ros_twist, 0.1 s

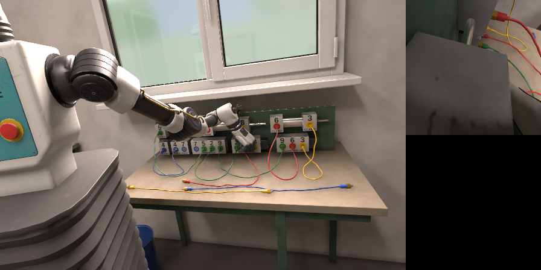R 504 -611 41, 40 10 -91, -54 -78 -33, 0, tips 11 39 104, 18 59 108, 7 45 63, -10 43 56, -22 42 51. Base. Camera -563 -406 478, 96 -1 -29, -5 -99 -14

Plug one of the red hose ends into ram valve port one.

twist: {linear: {x: 0.008, y: 0.001, z: 0.002}, angular: {x: 0.00, y: 0.00, z: 0.00}}
gripper: {position: 0.000}
thumb: {thumb_x: 0.000, thumb_y: 0.000, thumb_z: 0.000}
index: {index_x: 0.000, index_y: 0.000, index_z: 0.000}
middle: {middle_x: 0.000, middle_y: 0.000, middle_z: 0.000}
ring: {ring_x: 0.000, ring_y: 0.000, ring_z: 0.000}
little: {little_x: 0.000, little_y: 0.000, little_z: 0.000}
cmd_vel: {linear: {x: 0.000, y: 0.000}, angular: {z: 0.00}}
